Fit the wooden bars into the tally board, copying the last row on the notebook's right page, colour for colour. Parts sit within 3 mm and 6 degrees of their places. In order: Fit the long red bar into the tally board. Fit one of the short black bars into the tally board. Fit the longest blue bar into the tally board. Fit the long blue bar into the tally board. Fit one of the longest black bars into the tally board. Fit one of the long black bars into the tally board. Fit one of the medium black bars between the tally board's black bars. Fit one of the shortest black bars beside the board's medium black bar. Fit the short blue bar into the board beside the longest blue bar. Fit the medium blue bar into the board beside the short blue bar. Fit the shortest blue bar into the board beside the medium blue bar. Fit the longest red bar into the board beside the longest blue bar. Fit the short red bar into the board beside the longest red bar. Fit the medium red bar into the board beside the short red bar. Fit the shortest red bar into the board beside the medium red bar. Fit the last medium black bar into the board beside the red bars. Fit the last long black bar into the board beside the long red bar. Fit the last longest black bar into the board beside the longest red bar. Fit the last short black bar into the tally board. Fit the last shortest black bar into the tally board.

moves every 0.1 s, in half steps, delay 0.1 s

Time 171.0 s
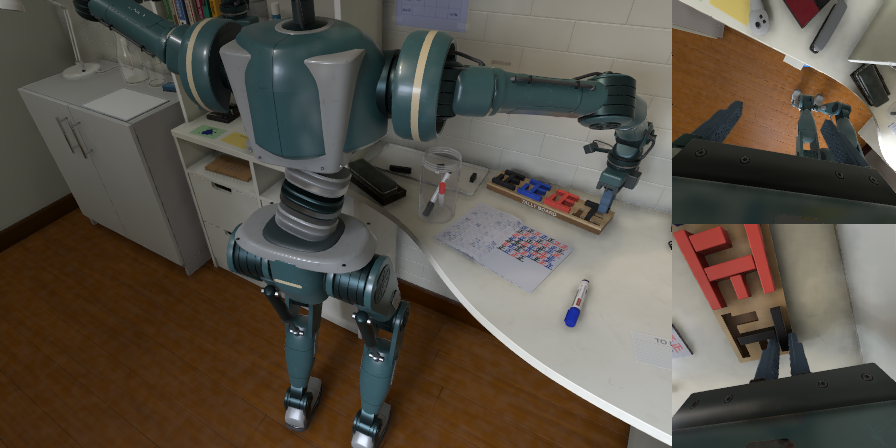C539 R661680478500600500571500570014e613586435 L431602545501600500593500463110e366545505

R498474500
R485480507500498500500e504482491
R465490518500496500505e502478489
R440492532500494500500
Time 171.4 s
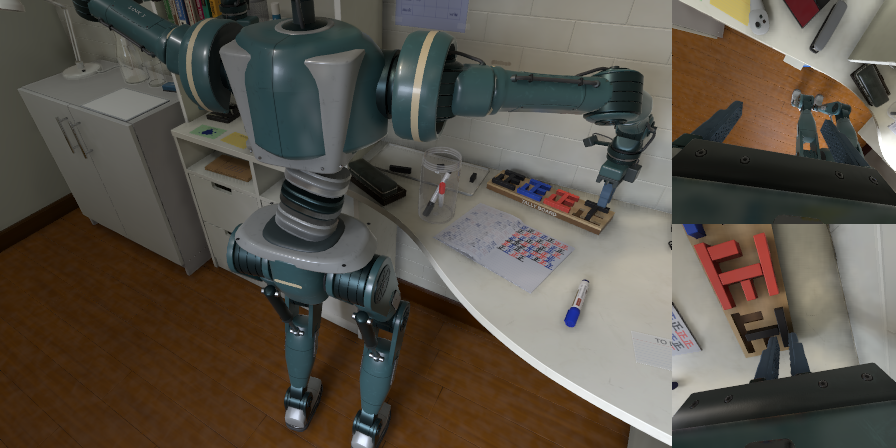C539 R657676480500600500570500571014e614583432 L431602545501600500593500463110e366546505

R417492541500492502500
R406492546500490502500
R406492548500490500500
R406494548500490500500
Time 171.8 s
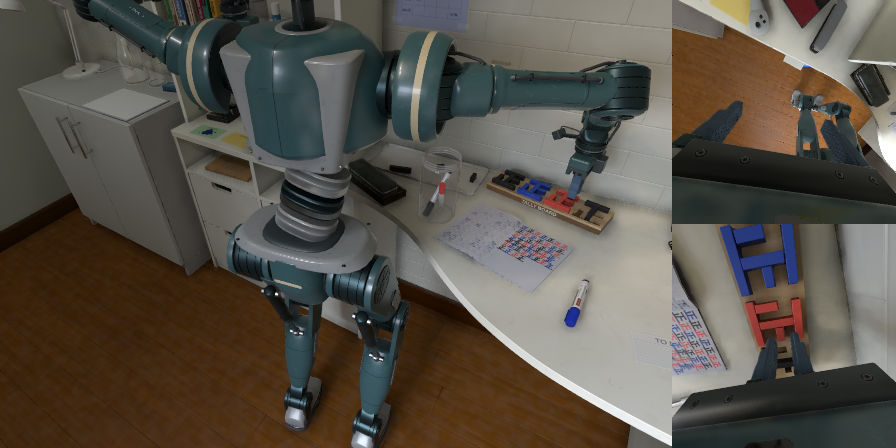C539 R639674489500600500565500576019e614580430 L431602545501600500593500463110e366546505

R407498550500490502500e500492527
R406500548500492502500
R406502548500492500500
R406502546500490500500
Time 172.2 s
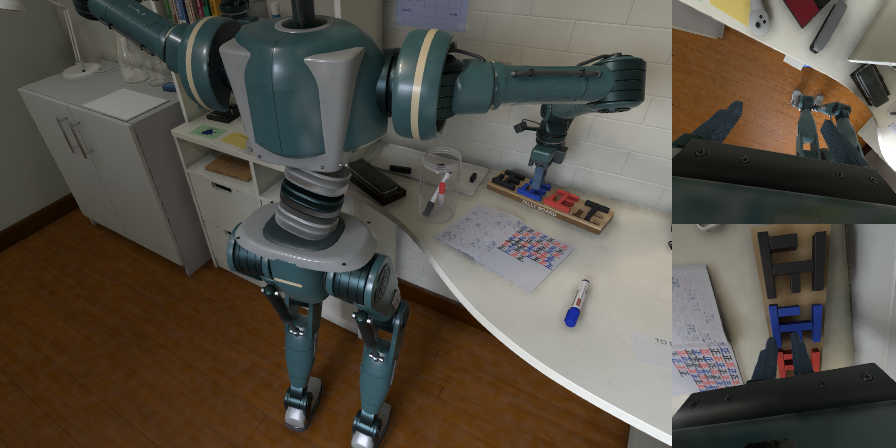C539 R619674500500600500560500580019e614579436 L431602545501600500593500463110e366545505

R406500548500490502500
R406500548500490502500e492498555
R404500548500490500500e488498564
R406500548500490500500e483502570
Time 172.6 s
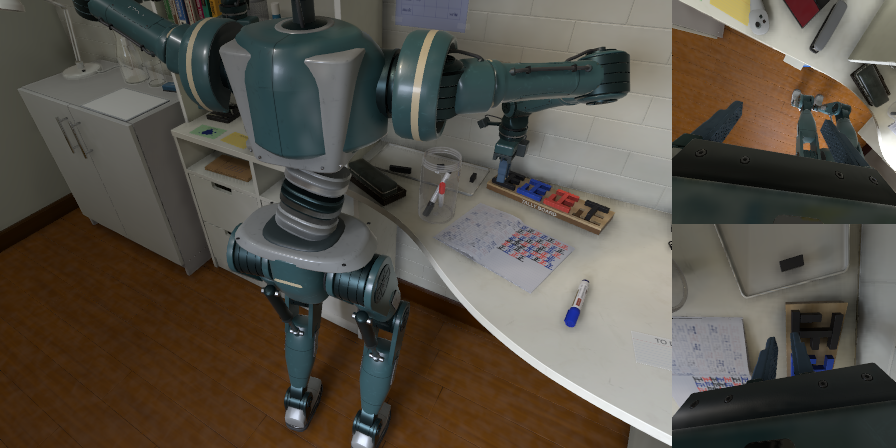C539 R598674510500600500554500584019e612579448 L431602545501600500593500463110e366546505

R406502546500490500500
R406502546500492500500
R406500548500492502500
R406500548500490502500e465508572
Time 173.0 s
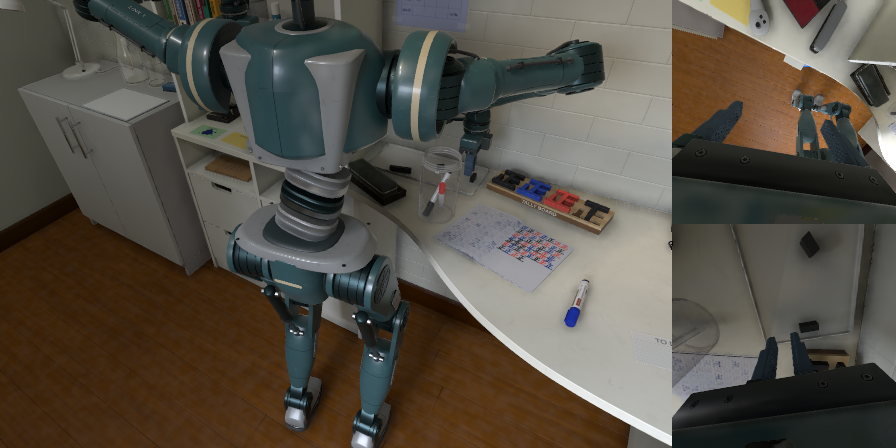C539 R578674521500600500548500588019e607581463 L431602545501600500593500463110e366545505

R406504546500490500500e458508575
R406506548500490500500e451512575
R406506548500490502500e447514572
R406506548500490502500
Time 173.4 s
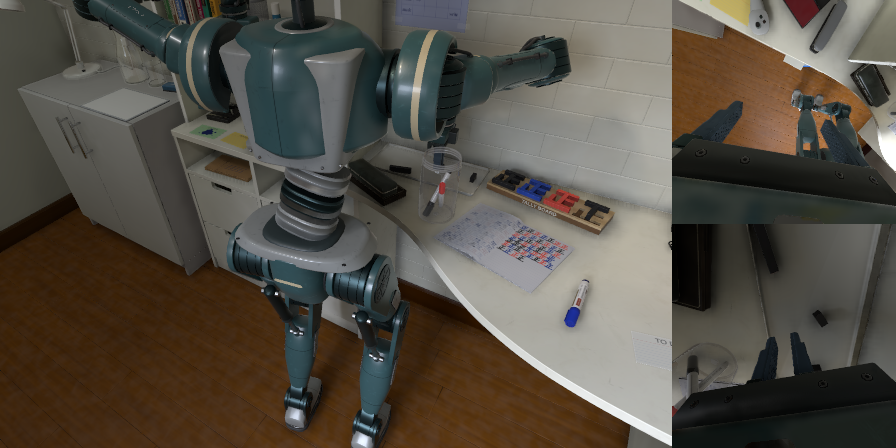C539 R558675531500600500541500591019e597583479 L431602545501600500593500463110e366545505

R408508546500490500500
R410508545500492500500
R416506544502492500500
R437506531502494500500e449508538
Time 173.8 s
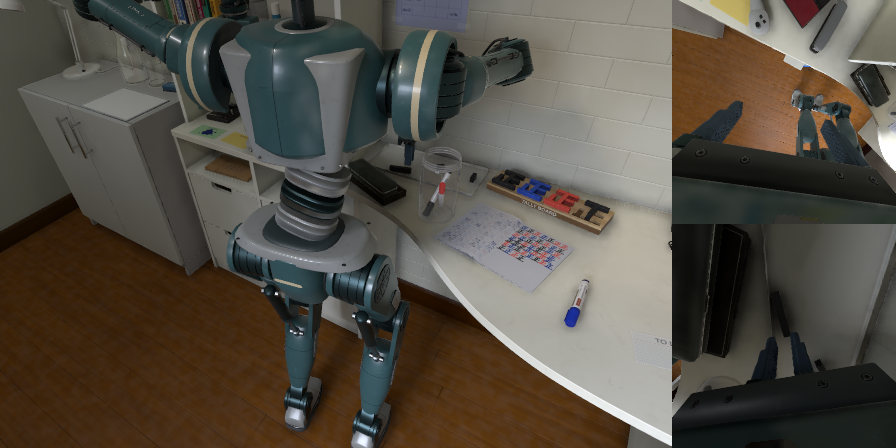C539 R538677541500600500535500594019e584588492 L431602545501600500593500463110e366545505

R461504519500496500500
R484504510
R495504503
R500504500
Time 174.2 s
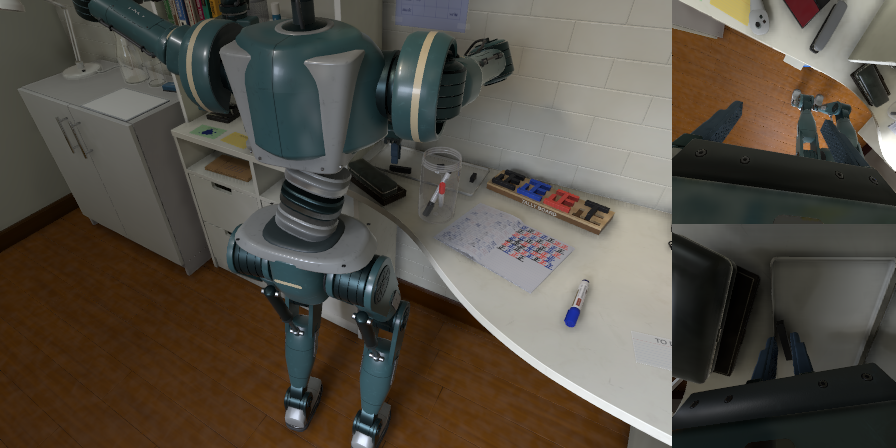C539 R533678543500600499534500594019e579589495 L431602545501600500593500463110e366546505

hold
hold
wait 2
R502510498
R501520496
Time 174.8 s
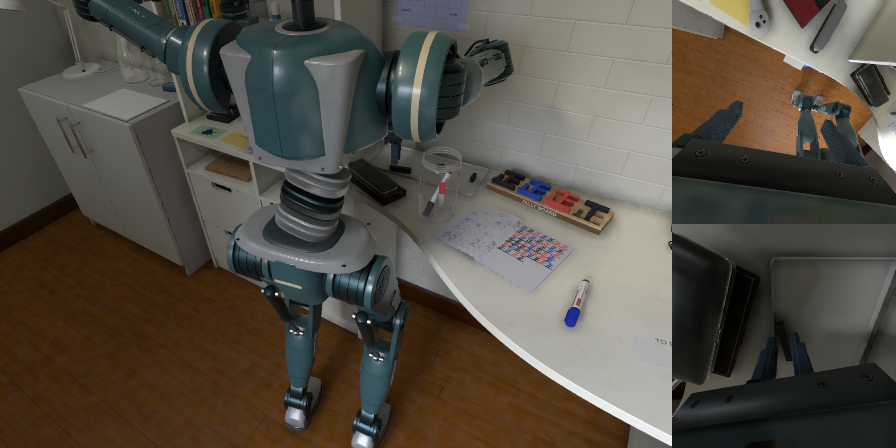C539 R533679543500600500534500594019e579589495 L431602545501600500593500463110e366546505

R501526496
R500526498
R500520500
R500514500
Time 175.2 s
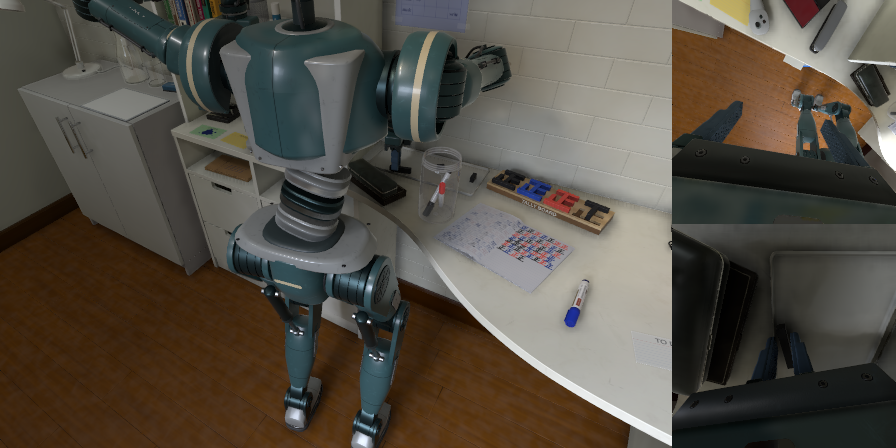C539 R533684543500600500534500594019e578593495 L431602545501600500593500463110e366546505

hold
hold
R500498500502498500481
hold
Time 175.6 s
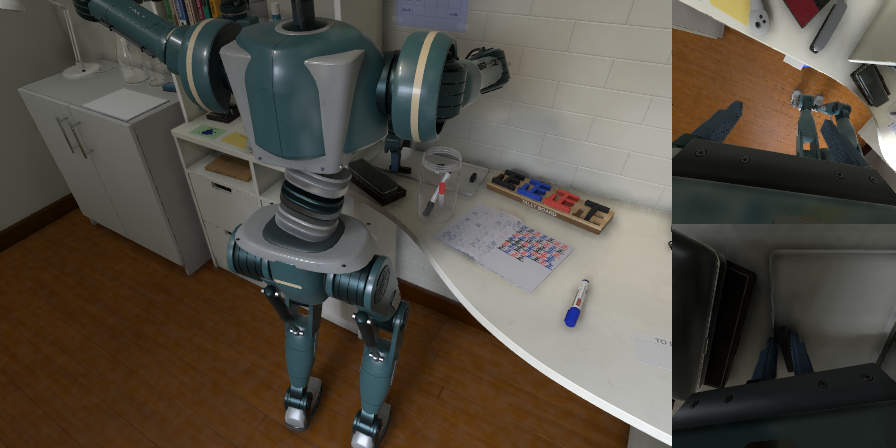C539 R533685543500600500533500594019e578593495 L431602545501600500593500463110e366546505

R500500500500500500500
hold
R500500500
R500492500
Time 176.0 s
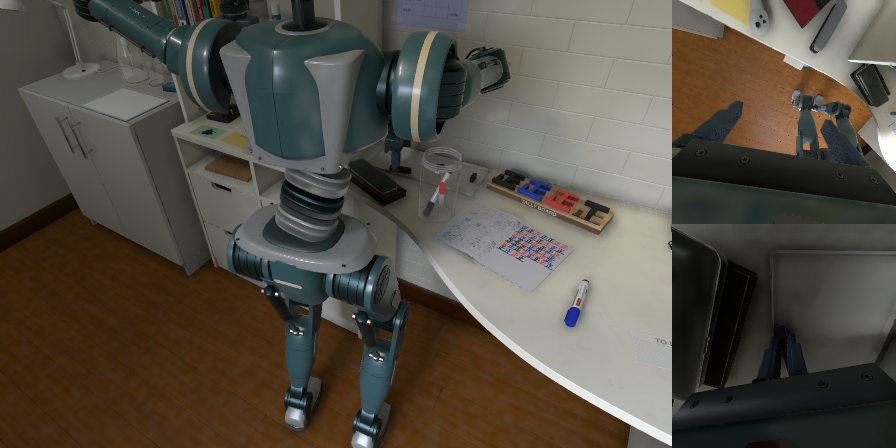C539 R533685543500600500533500594010e578593495 L431602545501600500593500463110e366546505

R500482500
R500470502
R502464500
R514470491500502500500
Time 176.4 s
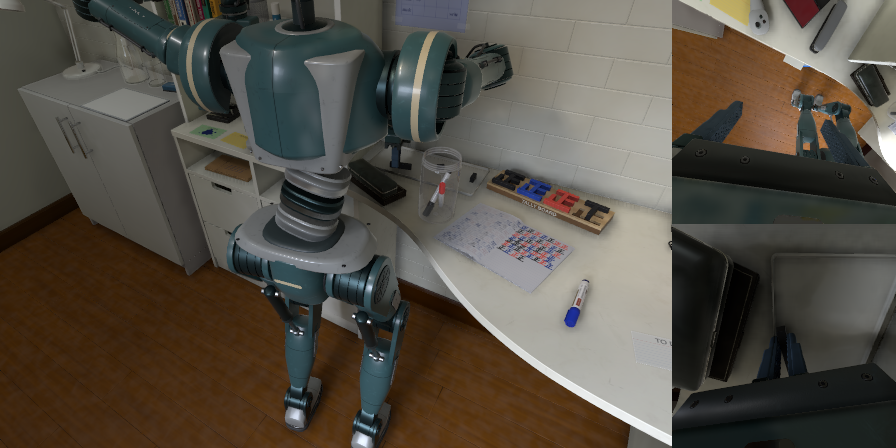C539 R534679543500600500533500594010e579590494 L431602545501600500593500463110e366546505

R532480480500504500500
R556484465500506500500e550478466
R578480454500510500500e565470450
R586480446498510500500e568472439
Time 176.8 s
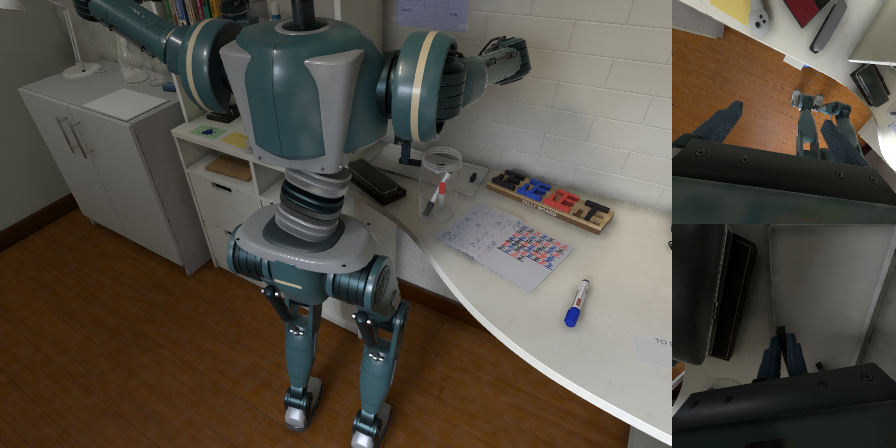C539 R545674536500600501538499593010e590585487 L431602545501600500593499463110e366546505

R588484445498510500500e568478429
R588492445500510500500e560480429
R588498445500510500500
R588500445498510500500
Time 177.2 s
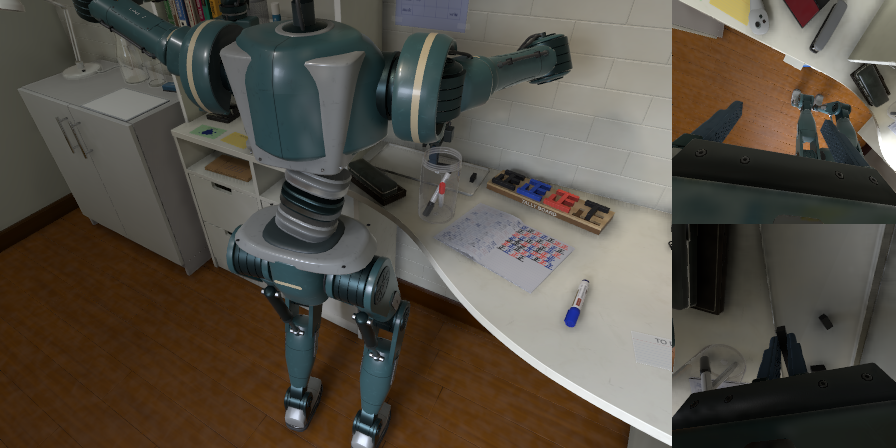C539 R564672524500600501544499590010e603580471 L431602545501600500593499463110e366546505

R590502445498510500500
R590502445500510500500
R588500445500510498500e531488419
R588500445500512498500e522488427
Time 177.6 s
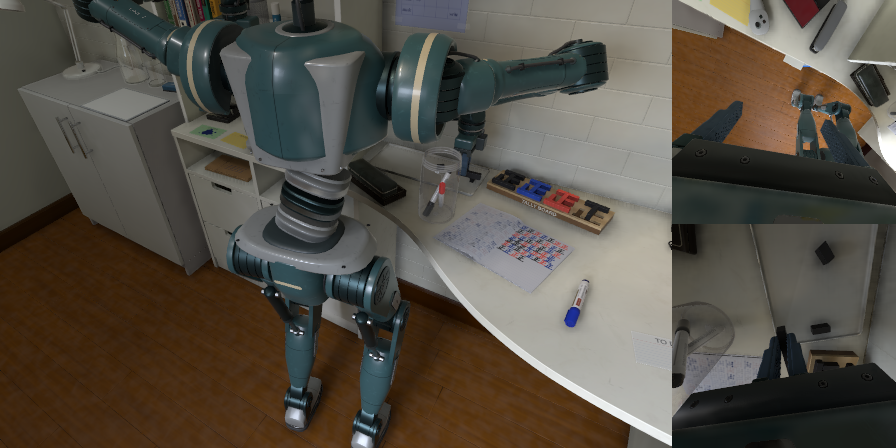C539 R583672512500600500551500586010e611579453 L431602545501600500593500463110e366546505

R590500445500512500500
R590500445500510500500
R588500445498510500500
R588500445498510498500
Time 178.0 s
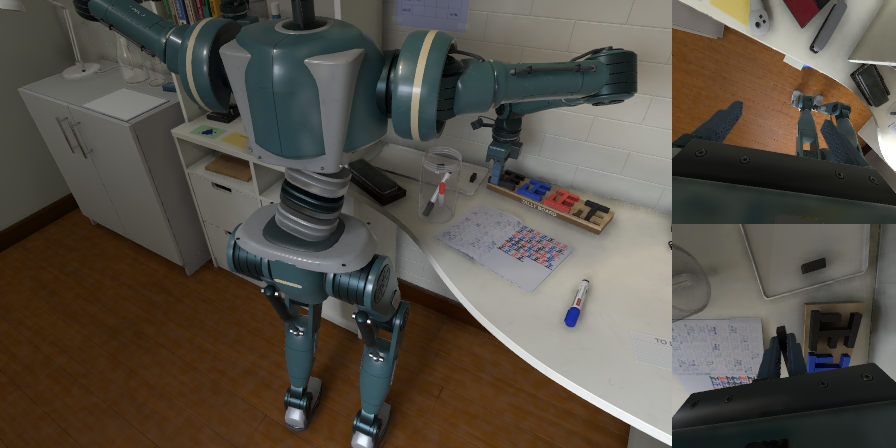C539 R602672500499600500558500582010e614578437 L431602545501600500593499463110e366545505

R588502445500510498500
R590504445500510500500
R590506445500510500500
R588508445500510498500
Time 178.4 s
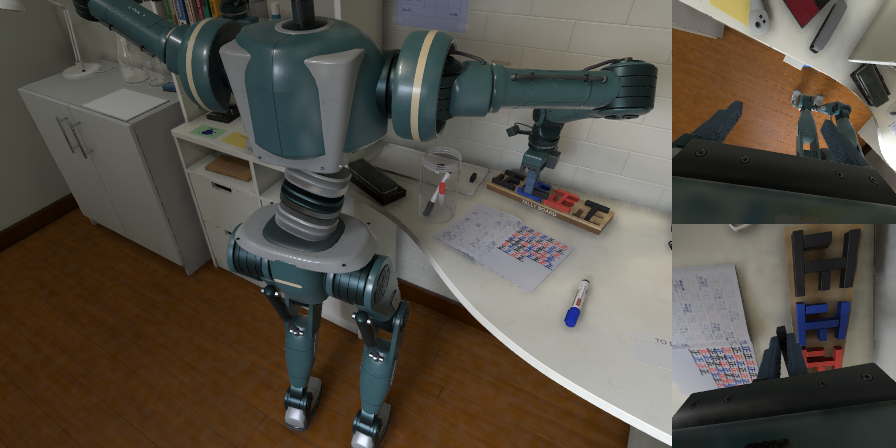C539 R621673488499600500564500577010e614579424 L431602545501600500593499463110e366545505

R588506445500510498500
R586504446500510500500
R581506449500510500500
R559504464500508498500e501496494
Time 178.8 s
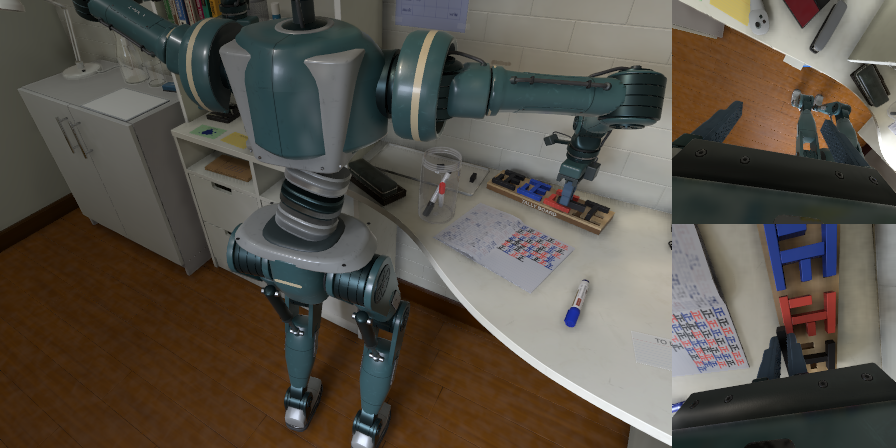C539 R639675476499600500570500572010e613579418 L431602545501600500593500463110e366545505

R536504477
R517504492500502498500
R505506497
hold
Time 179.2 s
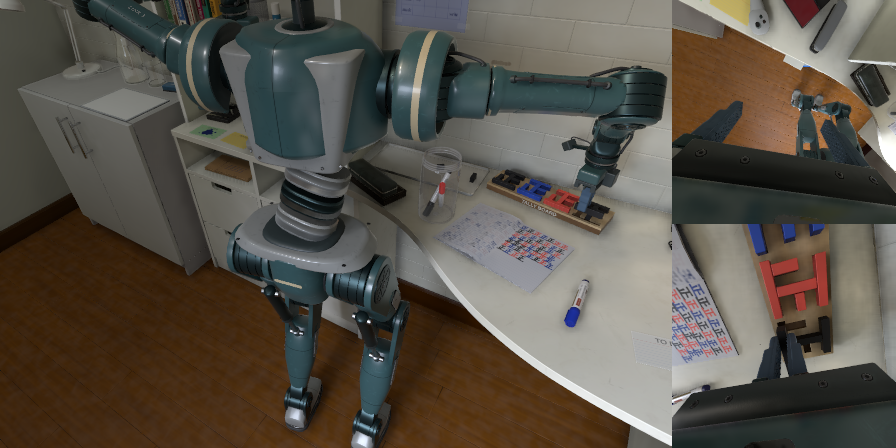C539 R644676473500600500571500570010e613579419 L431602545501600500593500463110e366545505

hold
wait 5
R500504498
R500506498
R500508498
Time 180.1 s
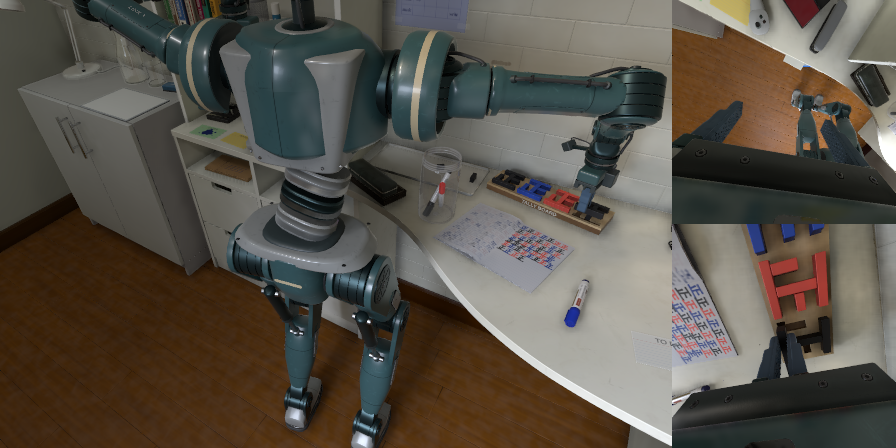C539 R644676473500600500571500570010e613579419 L431602545501600500593500463110e366545505

R500510500
R500514500
R500516500
R498516500
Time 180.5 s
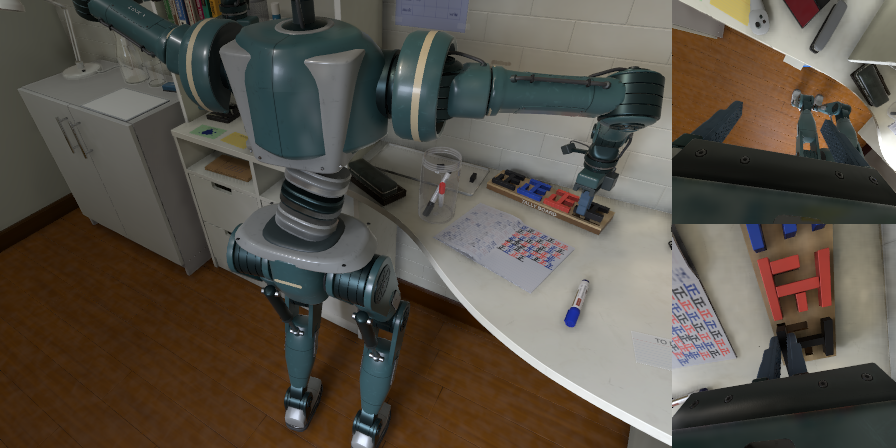C539 R644679473500600500571500570010e614580420 L431602545501600500593500463110e366545505

R500512500
R500510500
R500508500
R500504500
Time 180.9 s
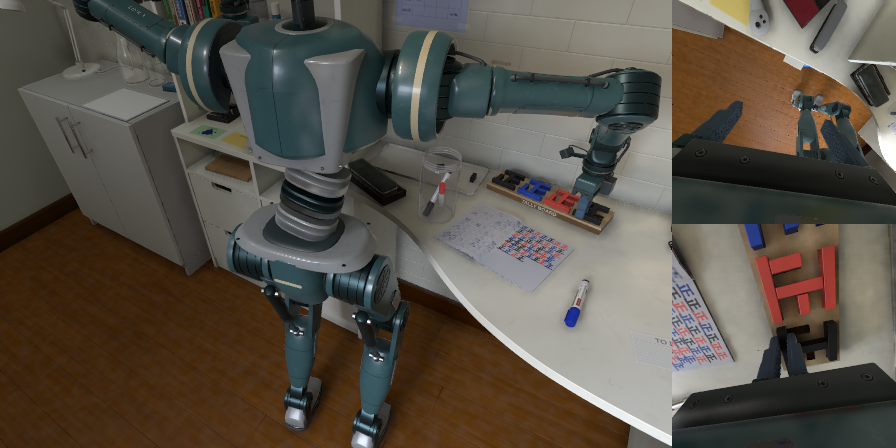C539 R644681473500600500571500570010e614581422 L431602545501600500593500463110e366545505

hold
hold
R500504500500500500510
R500504500500500500504
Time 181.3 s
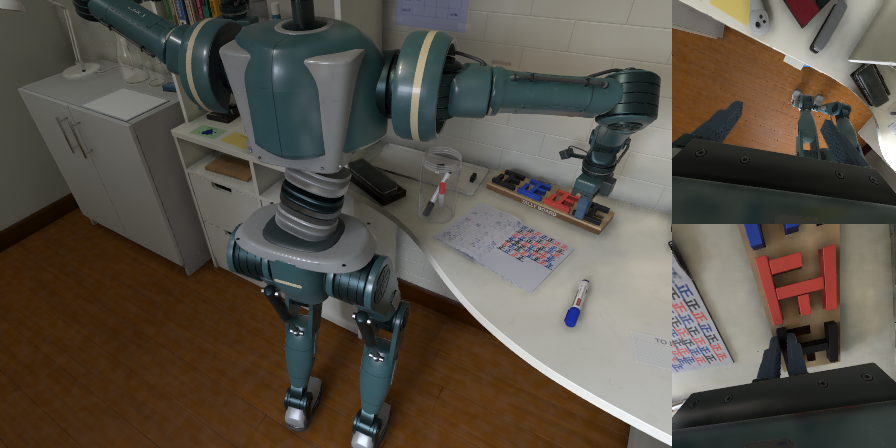C539 R644682473500600500571500570016e614581422 L431602545501600500593500463110e366545505

R500498500
R500488502
R500480502
R500476500
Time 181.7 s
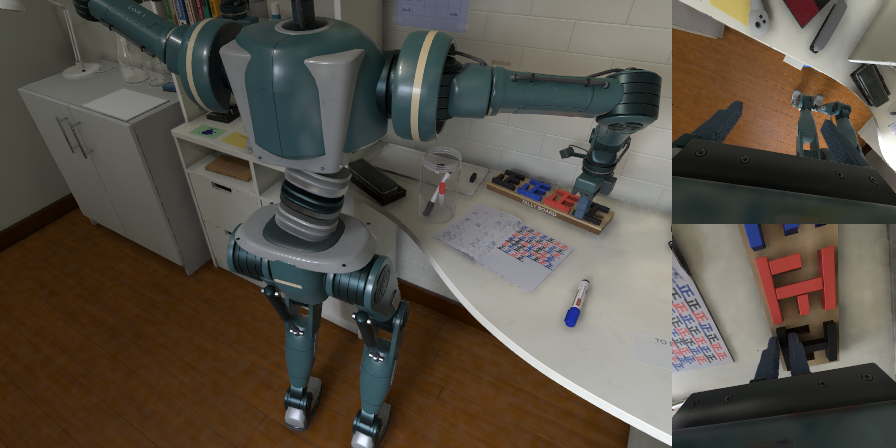C539 R644680473500600500571500570014e614580421 L431602545501600500593500463110e366545505

R493476506500504500500
R480482519500514502500
R462486539500528500505
R440488559500542500500
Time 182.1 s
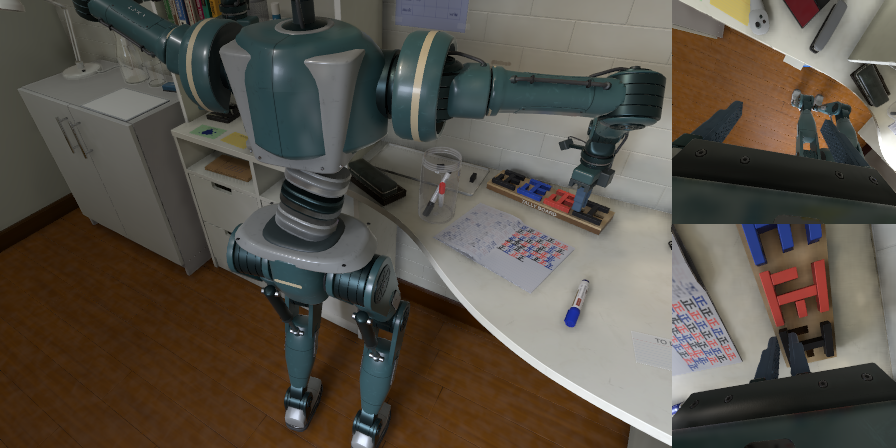C539 R640675477500600500578500562015e614579420 L431602545501600500593500463110e366545505

R426490570500550500500
R422496573500554500500
R423500575500554500500e503498557
R423502575500554502500e500494564
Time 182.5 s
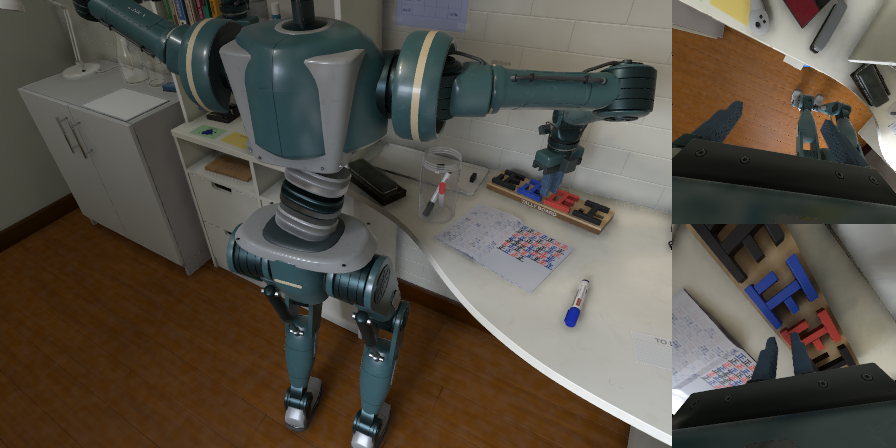C539 R624674493500600500596500528019e614579430 L431602545501600500593500463110e366546505

R423500575500556502500
R422500573500556500500
R422504573500556500500
R423508575502556500500
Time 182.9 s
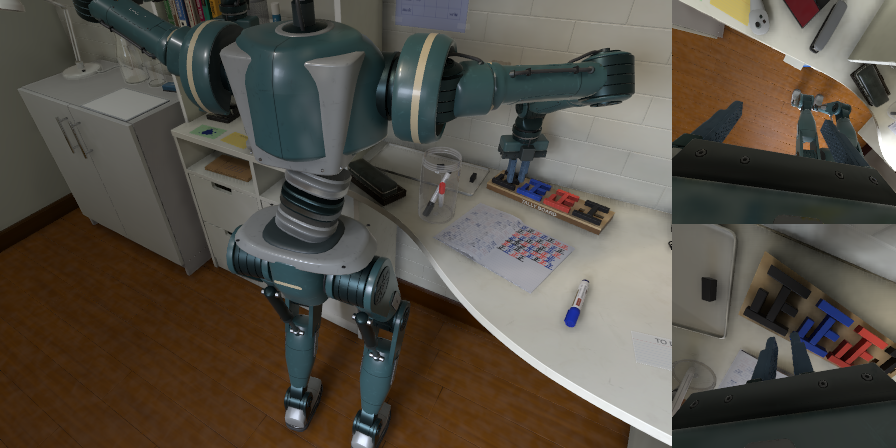C539 R607675509500600499599500488019e613580446 L431602545501600500593500463110e366546505

R425510575502554500500
R426512570500552502500e473510578
R440510559500544502500
R458510540500530500500
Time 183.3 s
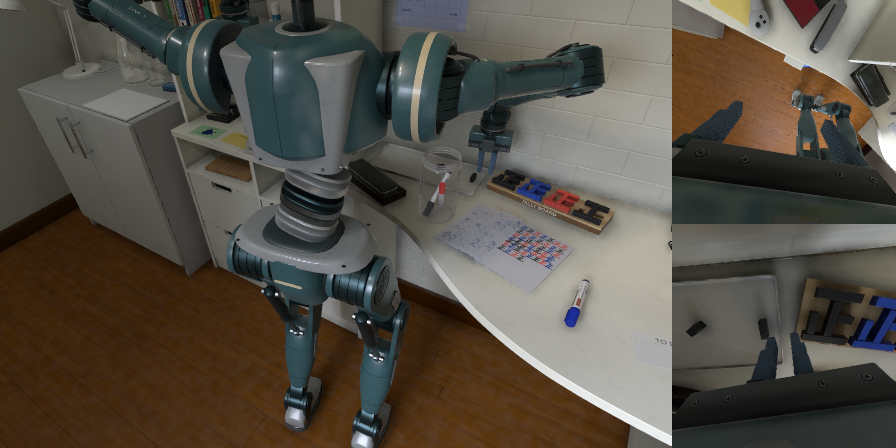C539 R592677524500600500588500452019e608582462 L431602545501600500593500463110e366545505

R478508519502516500500
R494506508502506500500
hold
R500502500
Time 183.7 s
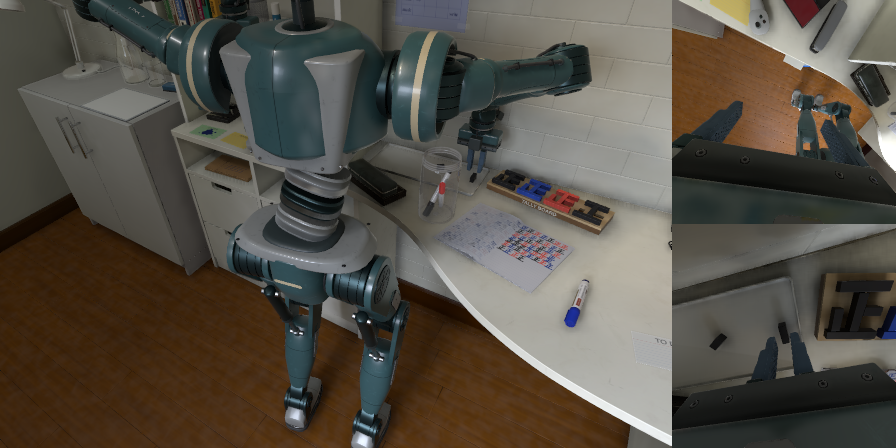C539 R589678526500600500584500446019e606583465 L431602545501600500593500463110e366546505

hold
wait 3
R500510500
R500520500
R500526500
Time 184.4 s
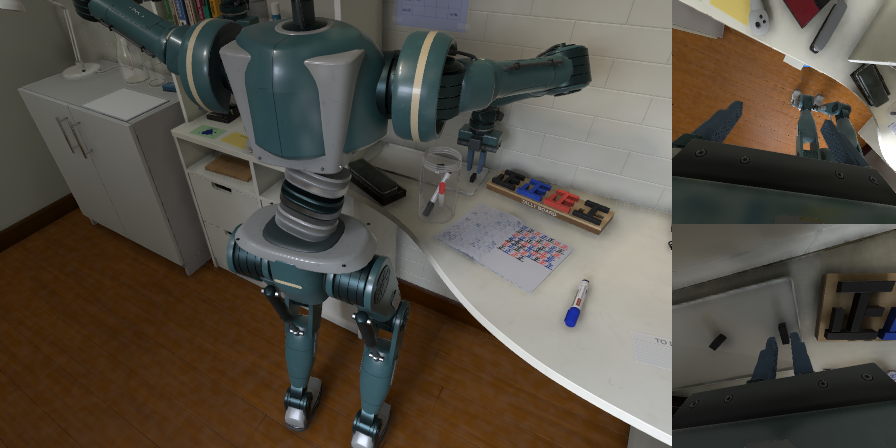C539 R589680526500600500584500446019e606585465 L431602545501600500593500463110e366546505

R500526500
R500520498
R500512500
hold
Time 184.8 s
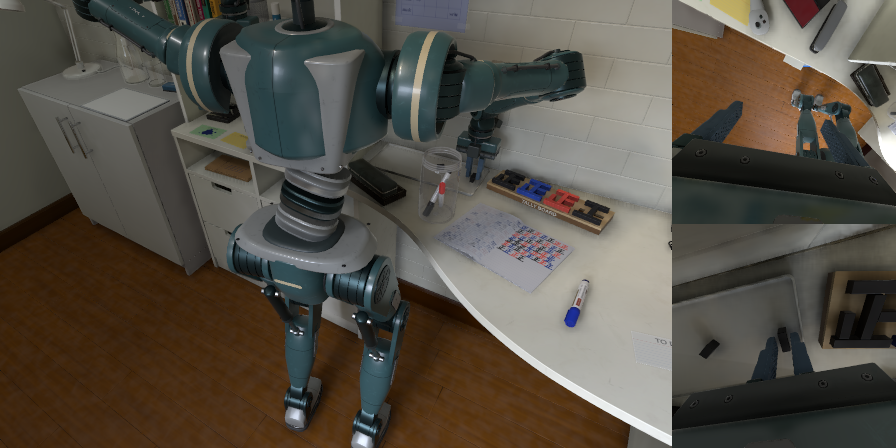C539 R589684526500600500584500446019e605587466 L431602545501600500593500463110e366546505

hold
R500500500500500500481
hold
hold
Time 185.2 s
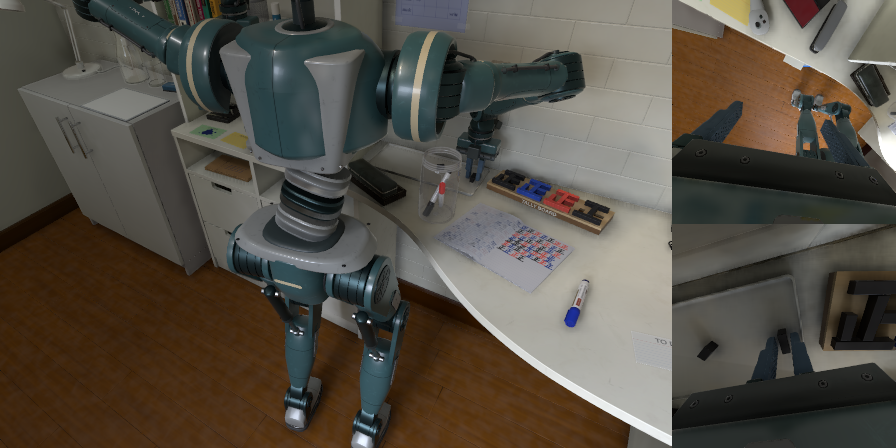C539 R589685526500600500584500446012e605587466 L431602545501600500593500463110e366546505

hold
R500498500
R500490500
R500482500
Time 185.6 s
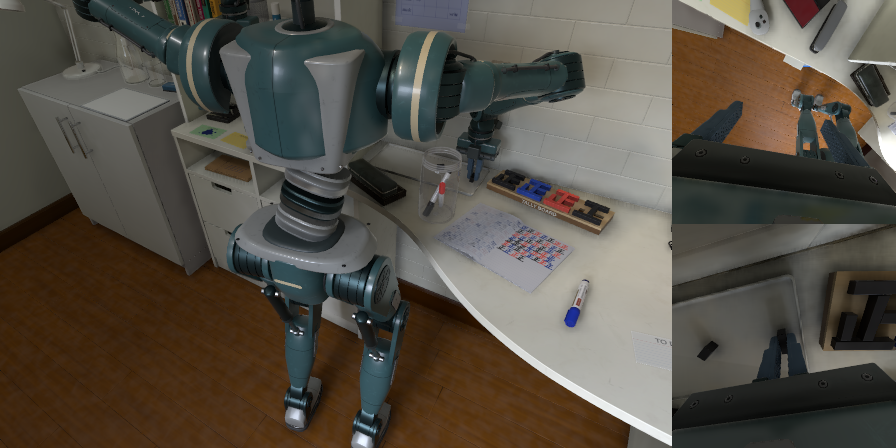C539 R589685526500600500584500446010e605587466 L431602545501600500593500463110e366546505

R500470500
R502464500500502500500
R514468491e511476483
R528476477500502500500
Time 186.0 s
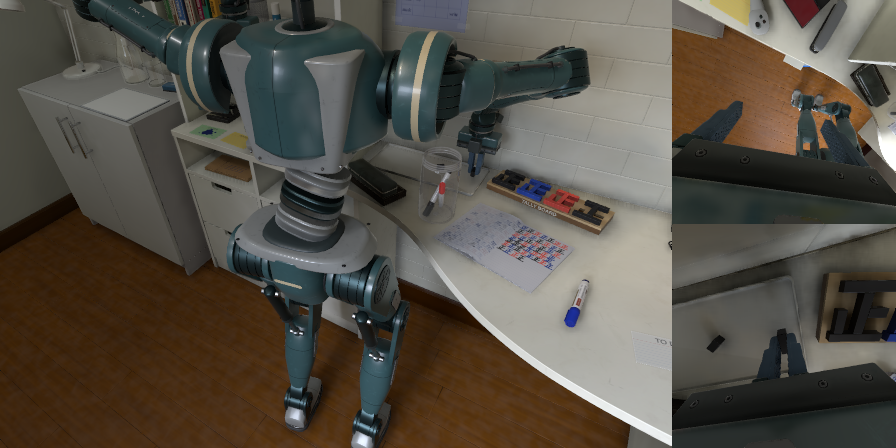C539 R589678526500600500584500446010e607583464 L431602545501600500593500463110e366545505

R550474458500506500500
R567474442498508500500
R579482435500508500500
R581494432500508500500
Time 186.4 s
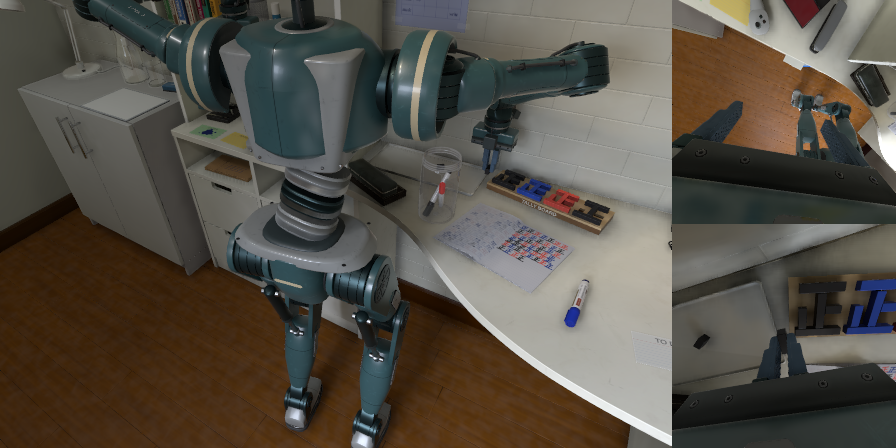C539 R601673516500600500582500442010e612580450 L431602545501600500593500463110e366545505

R581500434500510500500e514492435
R581500434498510500500
R583500432498508500500
R581502430500508500500
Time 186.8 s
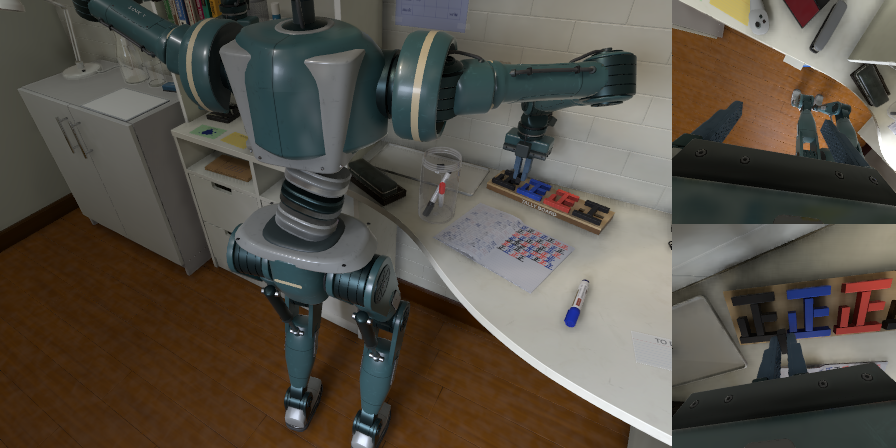C539 R619672502500600500577500437010e614579436 L431602545501600500593499463110e366545505

R581504432500510498500
R581506434500510498500
R579510435500508500500
R574510438500508500500
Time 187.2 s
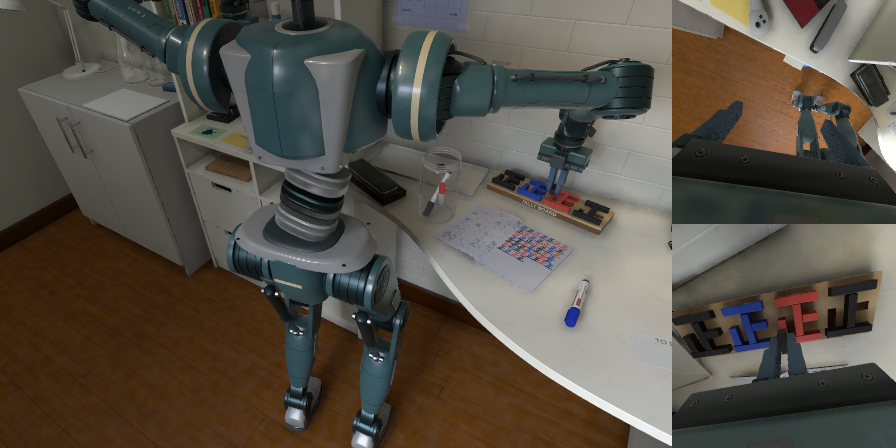C539 R636674487500600500573500432010e614580426 L431602545501600500593499463110e366545505

R555506455
R533506474500502498500
R516506488500502498500
R505506495
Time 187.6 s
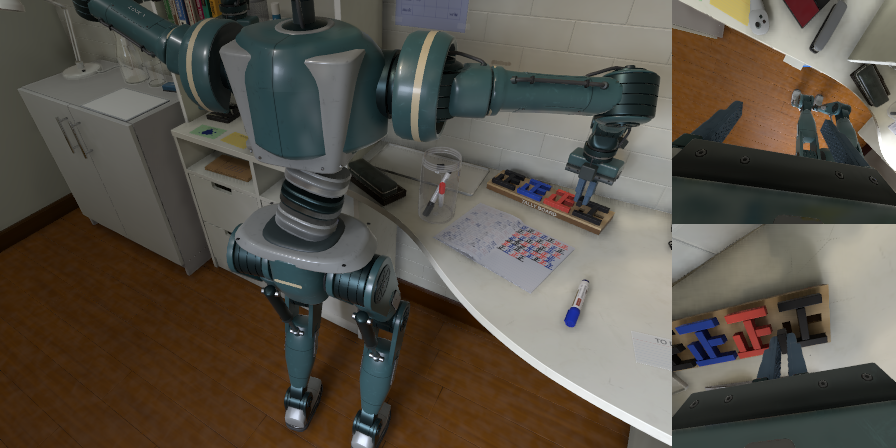C539 R646675479500600500571500429010e614581423 L431602545501600500593500463110e366545505

hold
hold
R498500502
hold
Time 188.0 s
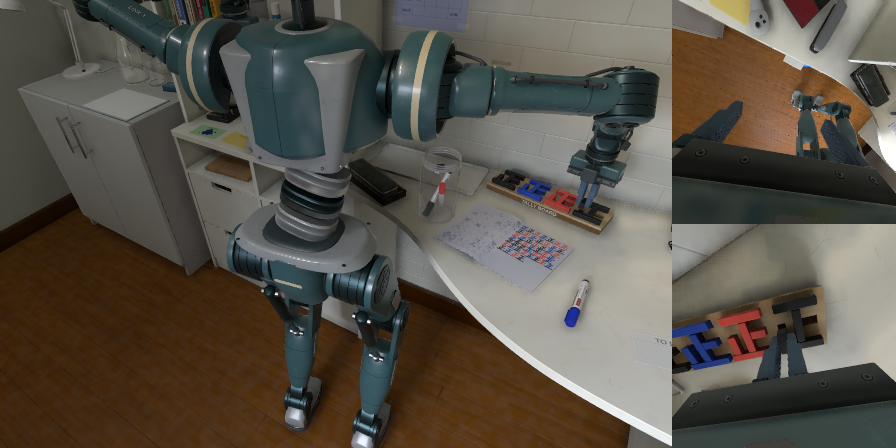C539 R647676478500600500570500429010e614581424 L431602545501600500593500463110e366545505

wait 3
R500502500
R498506500e502496508
R498510500500498500500
R500510502
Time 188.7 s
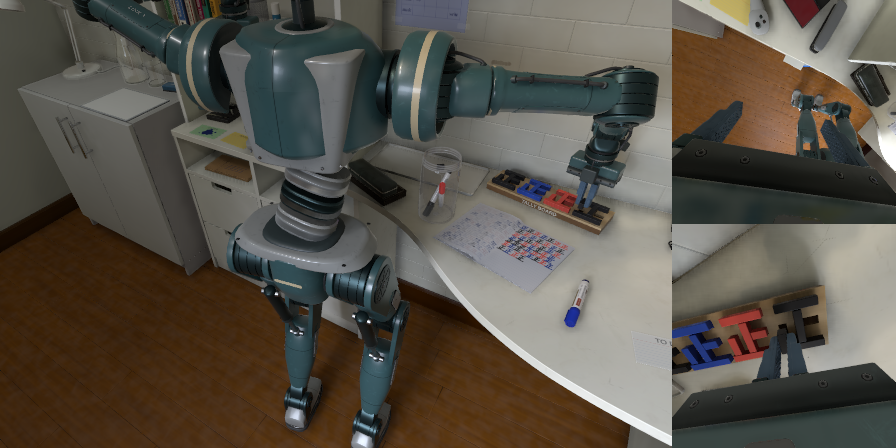C539 R646677478500600500570500429010e614580425 L431602545501600500593500463110e366545505

R500514498
R500516500
R500514500
R500512500
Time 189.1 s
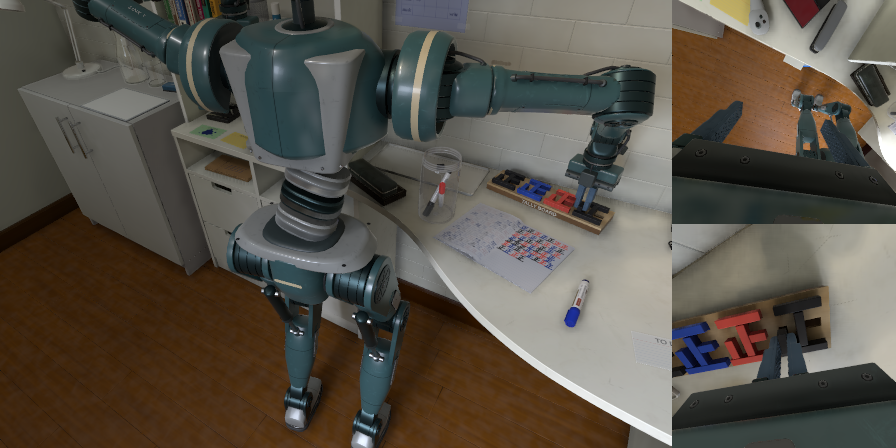C539 R646680479500600500571500430010e614581426 L431602545501600500593500463110e366545505

R500510500
R500512500
hold
hold
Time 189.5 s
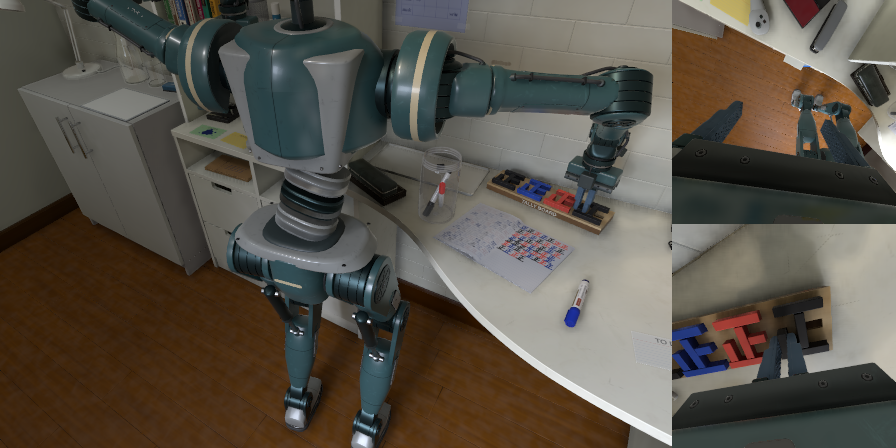C539 R646680479500600500571500429010e614582427 L430602545501600500593499463110e366545505

R500502500
R500492500
R500490500
hold
hold
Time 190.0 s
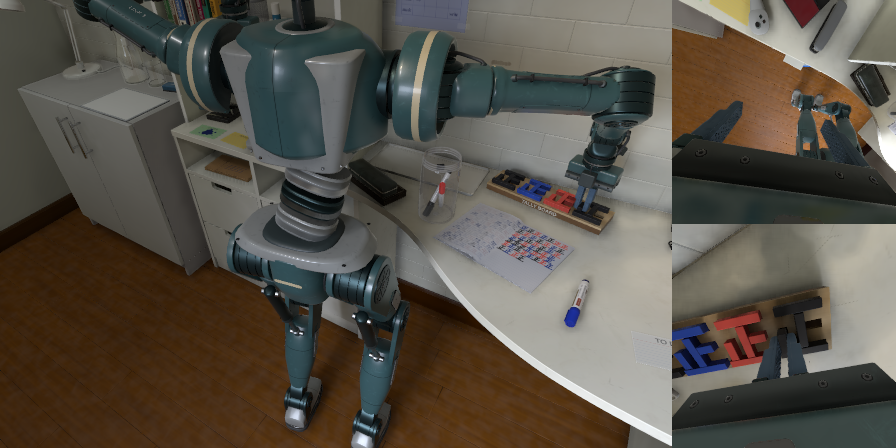C539 R646679479500600500571500429010e614581426 L431602545501600500593500463110e366545505

hold
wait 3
R500500498
R497502497
R498504498
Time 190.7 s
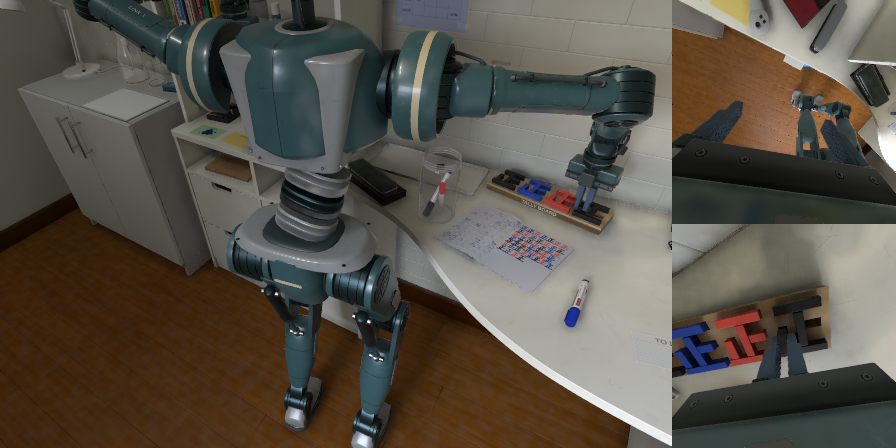C539 R646679478500600500571500429010e614581425 L431602545501600500593500463110e366545505

R500508498
R500508498
R500508498
R500510498
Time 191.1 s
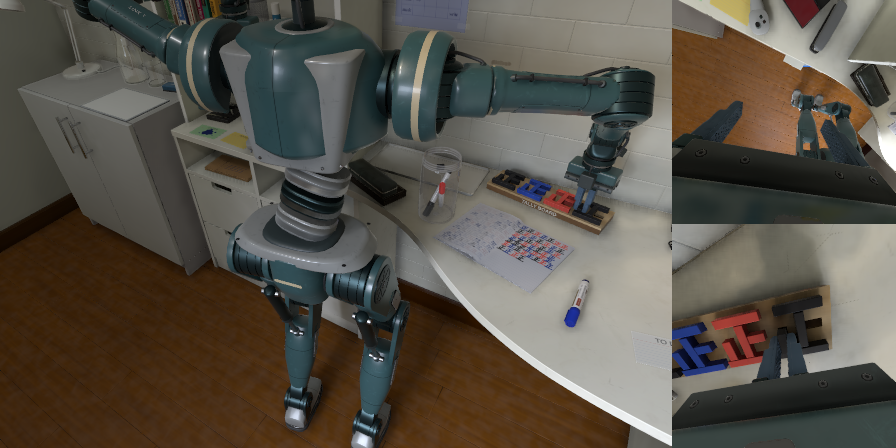C539 R646680478500600500571500429010e614582426 L431602545501600500593500463110e366545505

R500510500
R498508500
hold
hold
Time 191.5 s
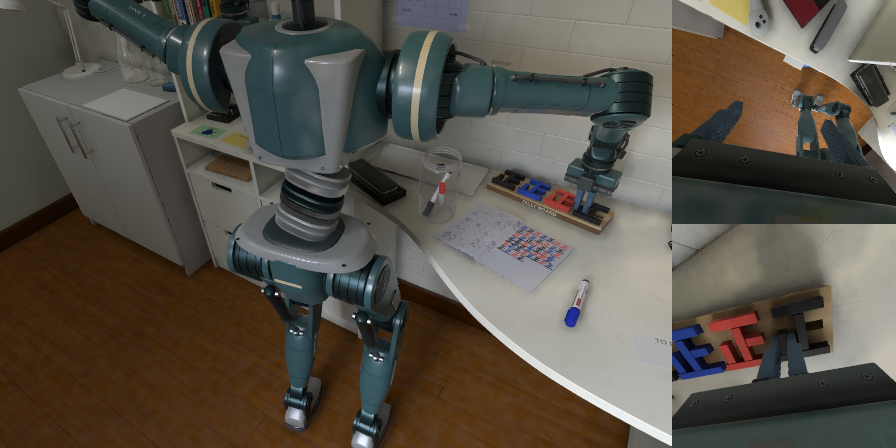C539 R646682478500600500571500429010e614582427 L431602545501600500593500463110e366545505

R498500500500500502510
R498500500500500502504
R498498500
R500490500
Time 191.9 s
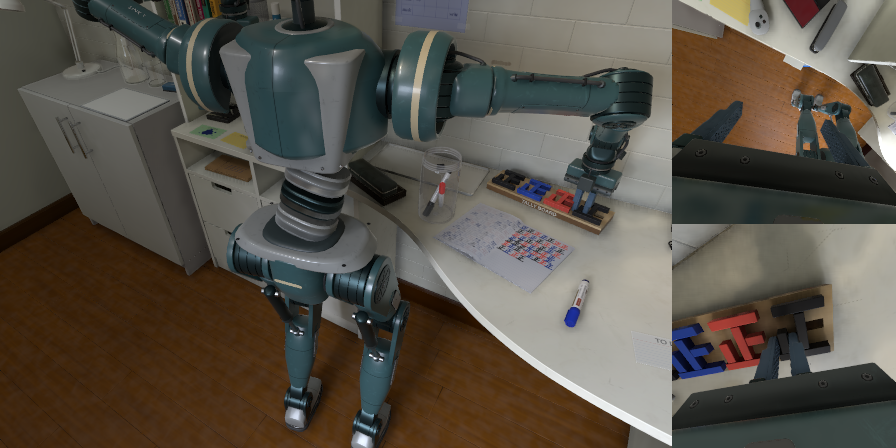C539 R646682478500600500571500429014e614582426 L431602545501600500593500463110e366545505

R502480500
R500474500
R491476506498504500500
R480484519500508500500
